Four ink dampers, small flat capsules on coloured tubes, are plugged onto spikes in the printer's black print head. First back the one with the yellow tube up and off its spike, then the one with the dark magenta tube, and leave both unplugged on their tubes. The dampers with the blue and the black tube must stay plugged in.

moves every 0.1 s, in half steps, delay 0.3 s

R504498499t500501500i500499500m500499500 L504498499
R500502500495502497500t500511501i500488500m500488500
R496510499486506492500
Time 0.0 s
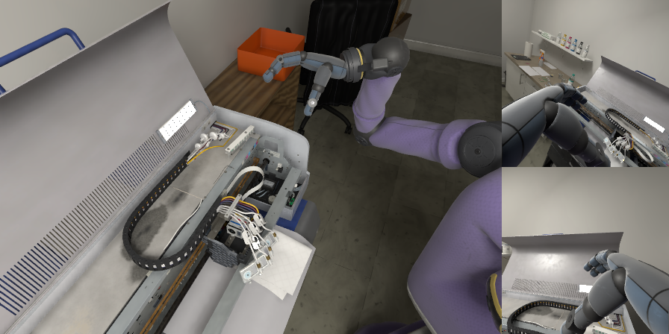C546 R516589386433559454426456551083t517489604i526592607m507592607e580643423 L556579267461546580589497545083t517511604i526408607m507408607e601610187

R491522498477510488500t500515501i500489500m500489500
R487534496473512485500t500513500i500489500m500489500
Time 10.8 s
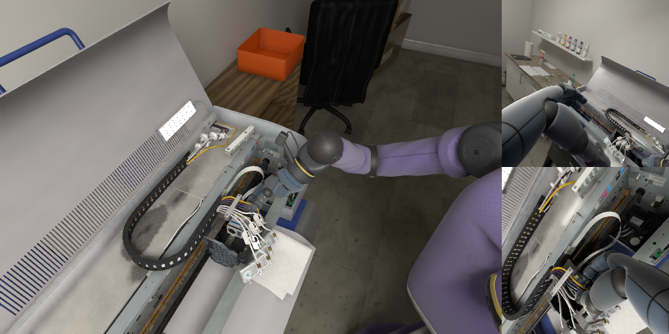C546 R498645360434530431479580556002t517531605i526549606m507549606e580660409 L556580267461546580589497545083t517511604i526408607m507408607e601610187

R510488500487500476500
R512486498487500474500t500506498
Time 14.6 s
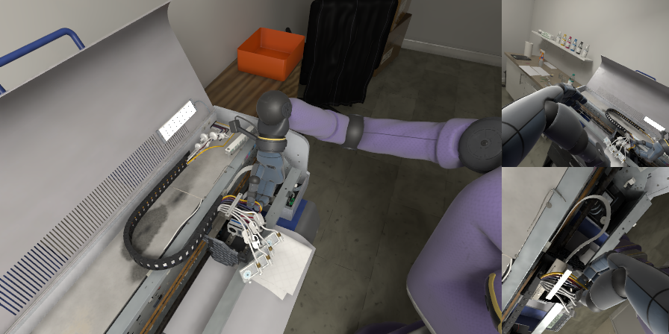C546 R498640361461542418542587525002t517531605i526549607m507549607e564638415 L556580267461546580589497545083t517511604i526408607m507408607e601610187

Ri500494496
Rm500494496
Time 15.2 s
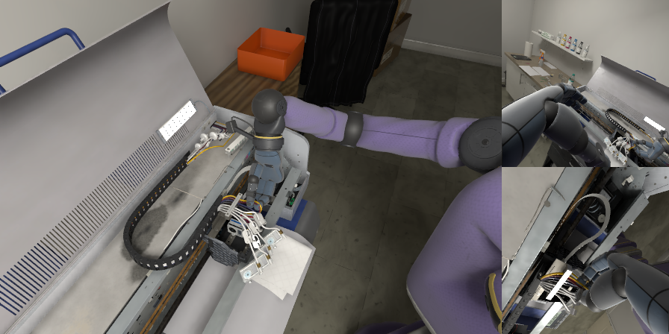C546 R498640361463542417546586523003t517531605i526550607m507550607e564637415 L556579267461546580589497545083t517511604i526408607m507408607e601610187

R504488497495500495500i500493497m500493497e495484505
R504486497497500496500e494486503
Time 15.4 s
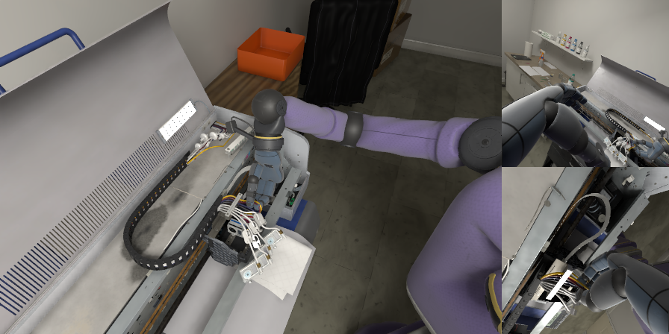C546 R498640361463542417546586523003t517531605i526550606m507550606e564637415 L556580267461546580589497545083t517511604i526408607m507408607e601610187

Re496492501
hold
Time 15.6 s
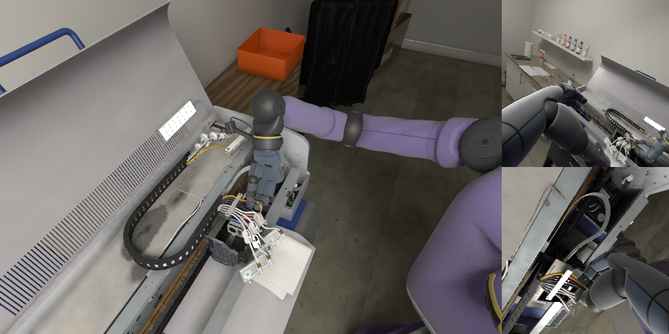C546 R498640361464542417549585522003t517531605i526549606m507549606e563635416 L556579267461546580589497545083t517511604i526408607m507408607e601610187

hold
hold
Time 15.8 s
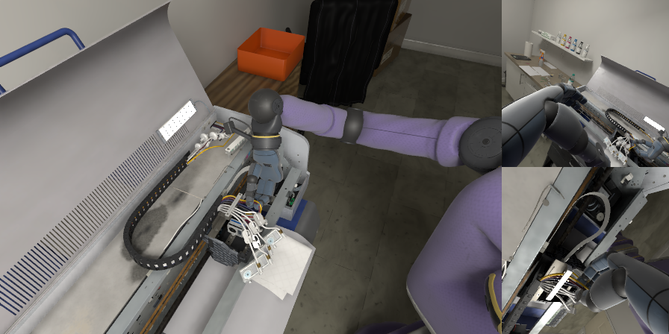C546 R498640361464542417550584521002t517531605i526549606m507549606e563634416 L556580267461546580589497545083t517511604i526408607m507408607e601610187

R504488497498498500500i500493498m500493498
R504488497496498499500e496490501
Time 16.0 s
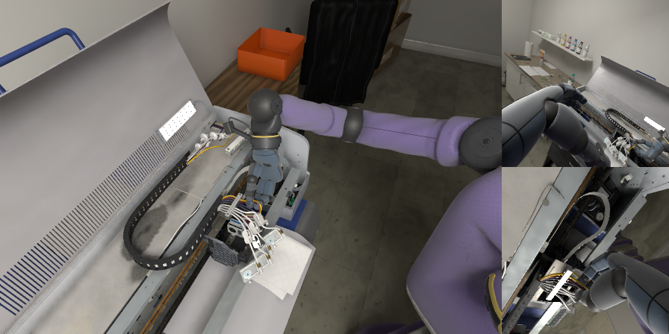C546 R498640361465542417550584521002t517531605i526549606m507549606e563634417 L556579267461546580589497545083t517511604i526408607m507408607e601610187

R504488497495500497500e497484505
R504486497e496486503
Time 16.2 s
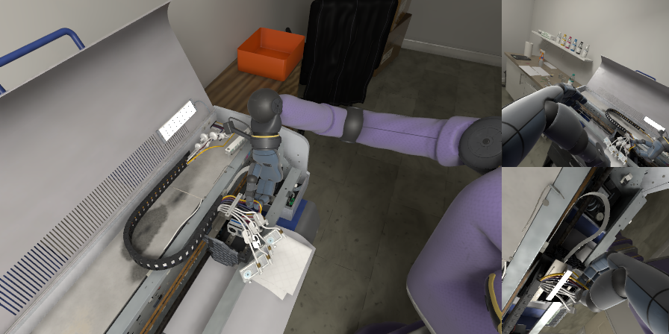C546 R498640361465542417550584521002t517531605i526549606m507549606e563634417 L556579267461546580589497545083t517511604i526408607m507408607e601610187

R504488497498500500500m500494497e496492501
Ri500494497
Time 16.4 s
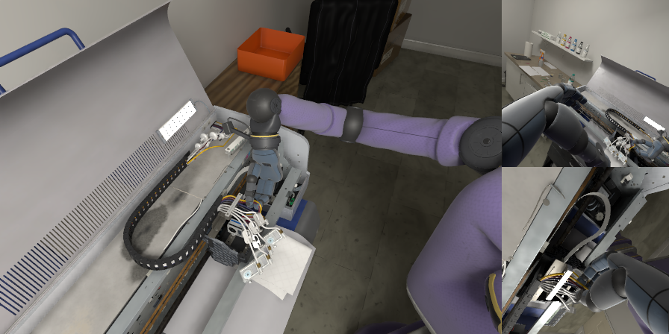C546 R498640361466542416551584521002t517531605i526549607m507549607e563633417 L556579267461546580589497545083t517511604i526408607m507408607e601610187

hold
hold
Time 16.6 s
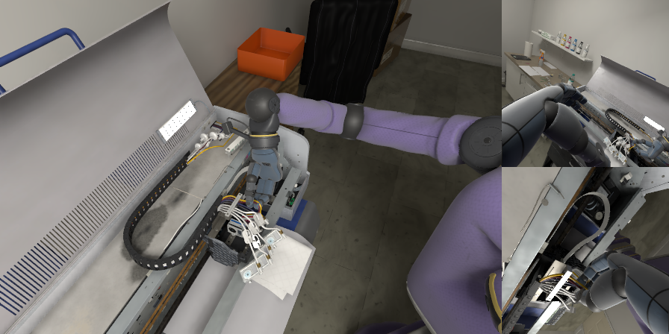C546 R498639361466542416552583520002t517531605i526549607m507549607e563632418 L556579267461546580589497545083t517511604i526408607m507408607e601610187

hold
hold
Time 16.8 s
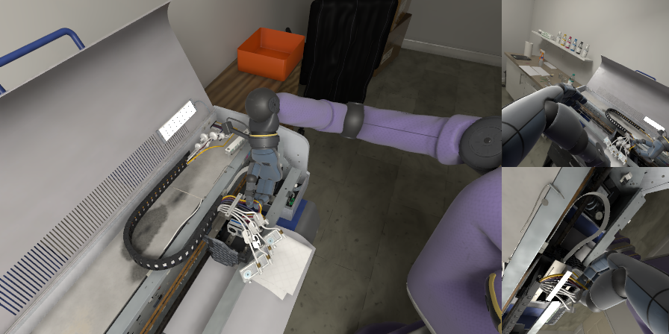C546 R498639361466542416552583520002t517531605i526549607m507549607e563631418 L556580267461546580589497545083t517511604i526408607m507408607e601610187

hold
hold
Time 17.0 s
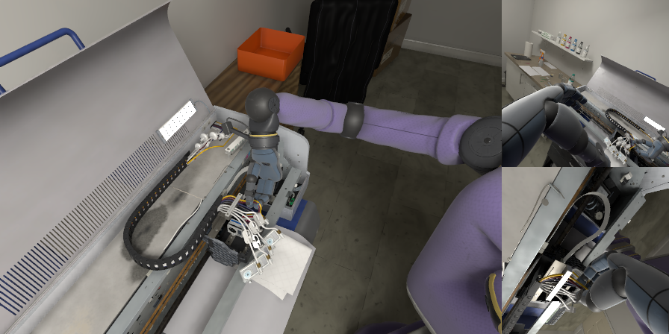C546 R498639361466542416552583520002t517531605i526549607m507549607e563631418 L556580267461546580589497545083t517511604i526408607m507408607e601610187

hold
hold
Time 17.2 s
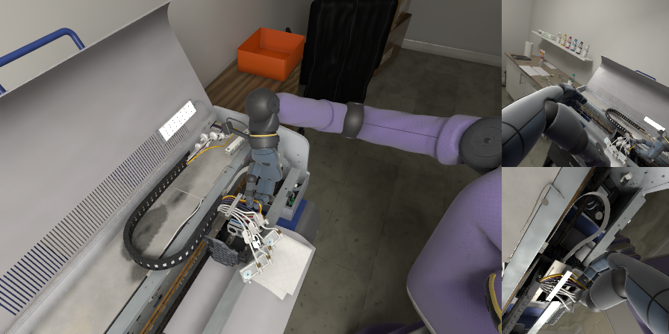C546 R498639361466542416552583520002t517531605i526549607m507549607e563631418 L556579267461546580589497545083t517511604i526408607m507408607e601610187

R506490497501500508500t500492500i500503497m500503497
R507490495505500515500i500505497m500505497
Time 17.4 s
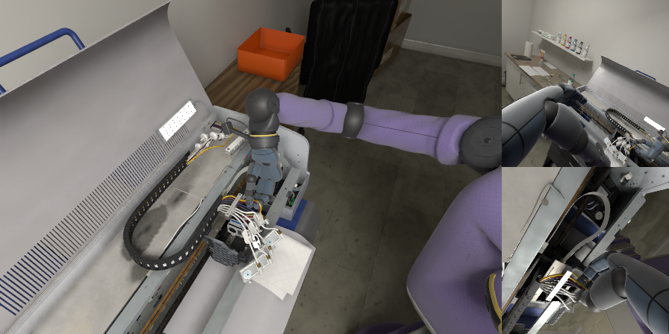C546 R498639361466542416552583520002t517531605i526549607m507549607e563631418 L556579267461546580589497545083t517511604i526408607m507408607e601610187

R509492494508500521500i500506498m500506498
R511498496510500522500i500504499m500504499
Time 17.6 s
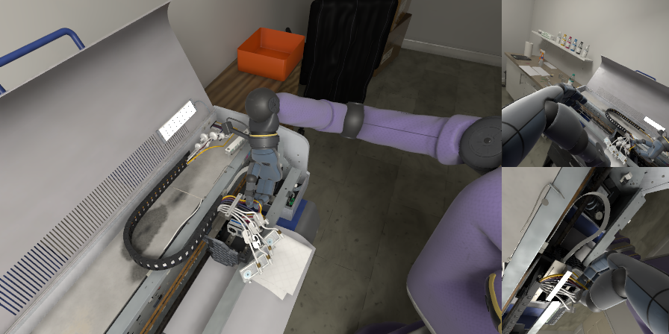C546 R498639361466542416552583520002t517531605i526549607m507549607e563631418 L556579267461546580589497545083t517511604i526408607m507408607e601610187

R512500498510500521500
R509502496510500519500i500502500m500502500
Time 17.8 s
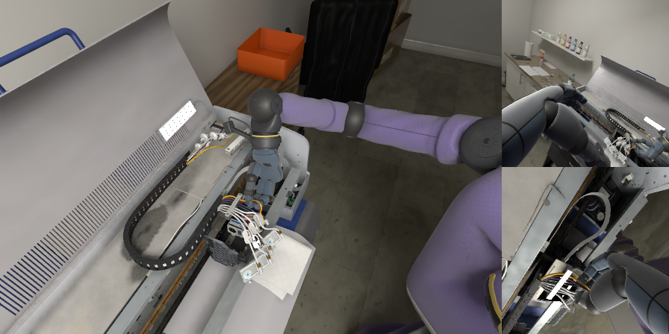C546 R498639360464541416548585521011t517526605i526553605m507553605e564631419 L556580267461546580589497545083t517511604i526408607m507408607e601610187

R508502500507500515500i500501502m500502501
R507500505504500509500
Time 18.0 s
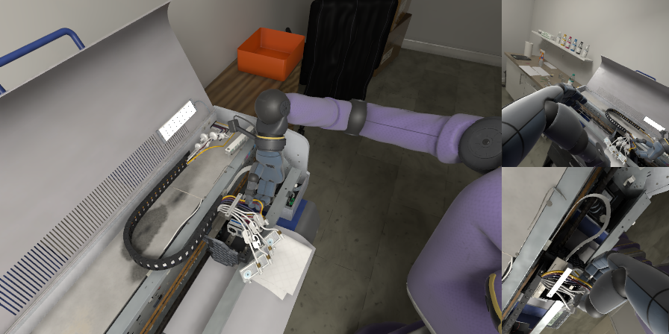C546 R498639360460541418541588525016t517524605i526555604m507555604e566630421 L556579267461546580589497545083t517511604i526408607m507408607e601610187

R510500512503500506500m500502502
R514498520503500506500t500496500i500504501m500506501
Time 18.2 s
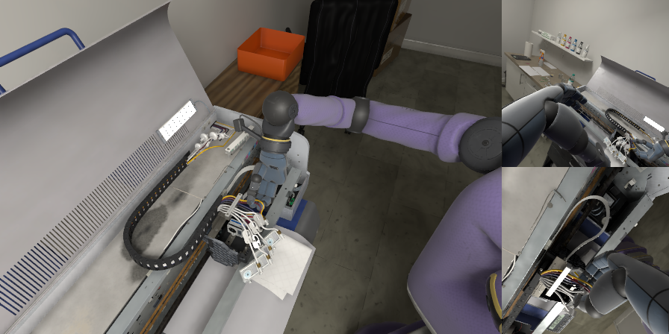C546 R499640360457541420534590528017t517524605i526556604m507556604e568630422 L556579267461546580589497545083t517511604i526408607m507408607e601610187

R517492527504500509500m500504501
R518484531507500513500t500493500i500506500m500506500
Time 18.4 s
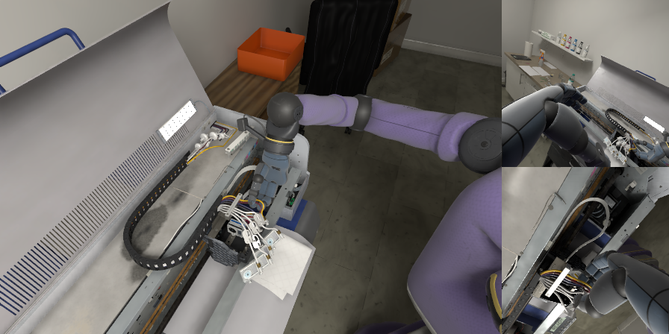C546 R499640361456541420531590529018t517523605i526557605m507557605e570629424 L556580267461546580589497545083t517511604i526408607m507408607e601610187

R516472532509500517500t500489500i500510500m500510500
R514462530510500519500
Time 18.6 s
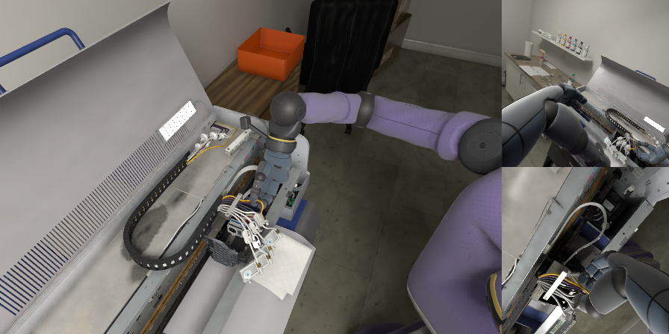C546 R501640363455541421529591530020t517523605i526558606m507558606e572628426 L556580267461546580589497545083t517511604i526408607m507408607e601610187

R511452526510500521500i500506500m500506500
R508446523510500522500
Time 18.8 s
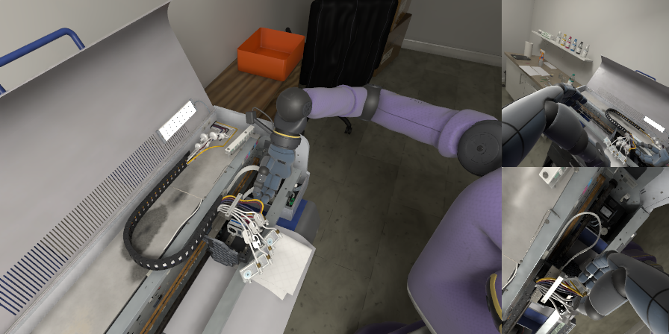C546 R502638367453541422523591533028t517518605i526562606m507562606e578623431 L556579267461546580589497545083t517511604i526408607m507408607e601610187

R505444517510500522500t500499500
R504446511510500521500
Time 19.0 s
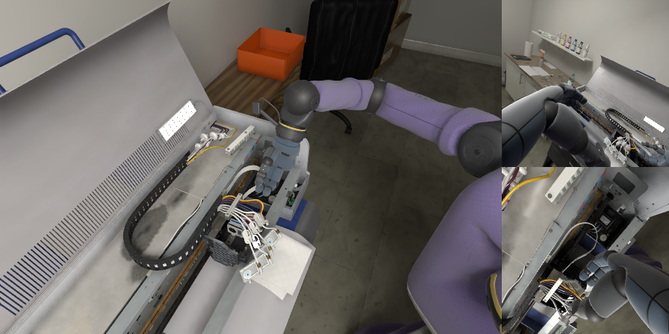C546 R503635370450540423518592536039t517513605i526568606m507568606e579622432 L556579267461546580589497545083t517511604i526408607m507408607e601610187

R503456506510500519500
R502470502507500513500
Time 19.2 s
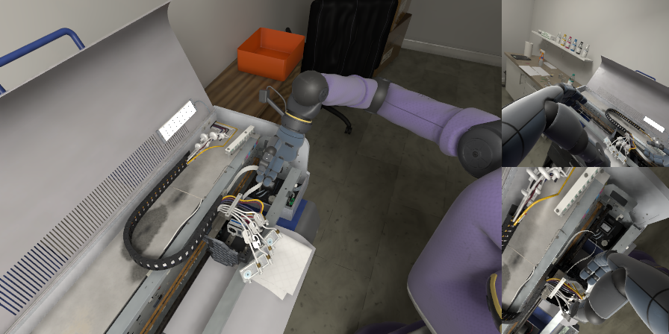C546 R504629372447539424510591540044t517511605i526570606m507570606e581623433 L556579267461546580589497545083t517511604i526408607m507408607e601610187

R502484500503500507500
R502492500
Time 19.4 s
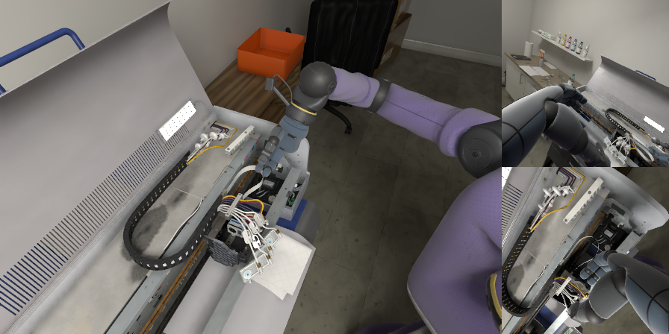C546 R504623374444537426503590543044t517510605i526570606m507570606e581622433 L556580267461546580589497545083t517511604i526408607m507408607e601610187

hold
hold
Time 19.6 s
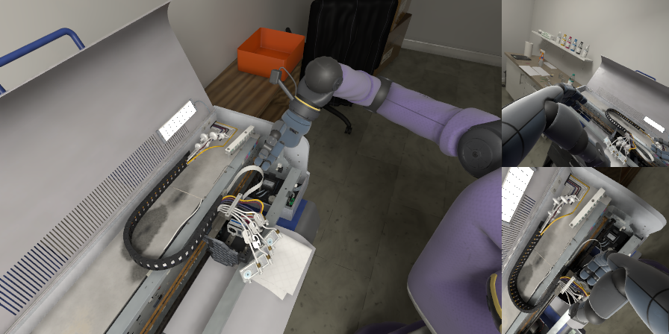C546 R504620374442536427498589546044t516510605i526570606m507570606e581622433 L556580267461546580589497545083t517511604i526408607m507408607e601610187

R504498499
hold
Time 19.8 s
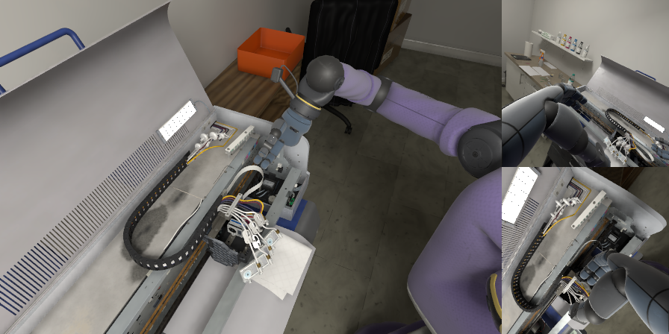C546 R503620374442536427497589546044t516510605i526570606m507570606e581622433 L556580267461546580589497545083t517511604i526408607m507408607e601610187

hold
hold
